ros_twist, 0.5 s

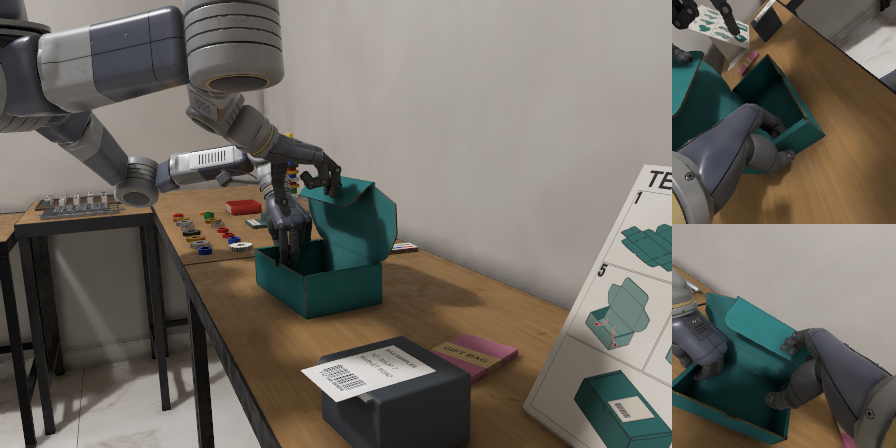R 506 -37 945, 26 20 -94, 95 10 29, 73, tips 15 3 124, 24 91 125, 6 91 125, -10 40 66, -21 39 59. L 502 106 798, 2 0 -100, -8 100 0, 6, tips 14 -33 124, 22 -54 123, 6 -54 123, -10 -44 55, -22 -42 51. Base. Camera 188 -967 1095, 36 91 -20, 93 -37 -3

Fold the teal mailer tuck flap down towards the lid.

right_twist: {linear: {x: -0.117, y: -0.145, z: 0.079}, angular: {x: -0.07, y: 0.05, z: 0.10}}
right_gripper: {position: 0.073}
right_thumb: {thumb_x: 0.000, thumb_y: 0.000, thumb_z: 0.000}
right_index: {index_x: 0.000, index_y: 0.000, index_z: 0.000}
right_middle: {middle_x: 0.002, middle_y: -0.004, middle_z: 0.000}
right_ring: {ring_x: 0.000, ring_y: 0.000, ring_z: 0.000}
right_little: {little_x: 0.000, little_y: 0.000, little_z: 0.000}
left_twist: {linear: {x: 0.000, y: -0.002, z: 0.026}, angular: {x: 0.00, y: 0.00, z: 0.00}}
left_gripper: {position: 0.040}
left_thumb: {thumb_x: 0.002, thumb_y: 0.036, thumb_z: 0.000}
left_index: {index_x: 0.003, index_y: -0.044, index_z: 0.004}
left_middle: {middle_x: -0.001, middle_y: -0.043, middle_z: 0.005}
left_ring: {ring_x: 0.000, ring_y: 0.004, ring_z: 0.006}
left_little: {little_x: 0.000, little_y: 0.003, little_z: 0.010}
cmd_vel: {linear: {x: 0.000, y: 0.000}, angular: {z: 0.000}}
